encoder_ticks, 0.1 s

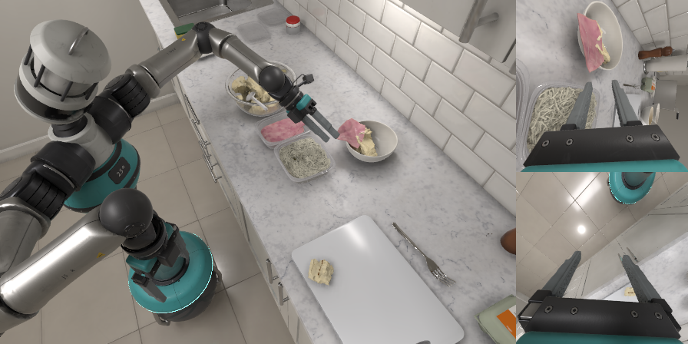R joints 119 53 -92 102 112 -106 52, 372 -208 193, 0 0 -100, 0 100 0, 80. L joints 113 71 -117 101 69 -37 -66, 560 322 103, 77 -10 -63, 58 -27 76, 37. Torso joints 208. Camera 658 -362 812, -27 55 -79, 93 35 -8
3402,2648,997,3209,3324,839,2641,80,3334,2854,712,3198,2834,1627,1302,37,208

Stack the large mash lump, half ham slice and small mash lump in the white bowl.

3402,2648,997,3209,3323,839,2641,80,3312,2909,726,3151,2916,1690,1252,37,208
